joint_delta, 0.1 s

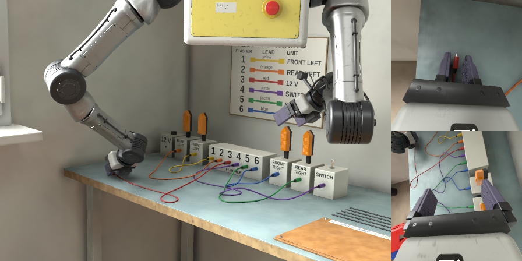R joints -36 3 -1 140 -135 73 -48, 239 -119 227, 41 68 -61, 80 -59 -12, 94. L joints -19 46 -37 96 -38 -66 -61, 274 457 22, 57 60 -56, 73 -69 0, 27. Torso joints 545. Base. Camera -1378 -122 456, 97 18 -17, 18 -98 2

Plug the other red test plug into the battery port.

L500500500500500500500473 B500500500
